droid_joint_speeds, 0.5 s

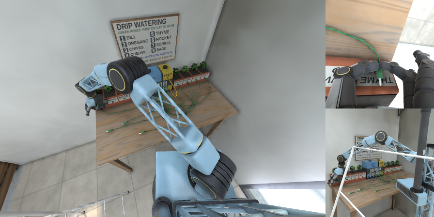R joints -45 55 16 70 -17 45 -52, 580 723 861, 10 17 -98, -44 89 11, 0, tips 0 -14 158, 30 98 175, 0 8 161, -30 98 175. Torso joints 463. Base. Head -2 54. Camera 13 202 1605, 59 -2 -81, -3 -100 0

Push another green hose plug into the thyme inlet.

[0.01, 0.02, 0.00, -0.04, 0.00, 0.02, -0.02, 1.00, 0.000, 0.004, -0.001, 0.000, -0.005, 0.003, 0.000, -0.004, -0.002, 0.000, -0.007, 0.003, 0.000, 0.000, 0.000, 0.000, 0.00, 0.00]
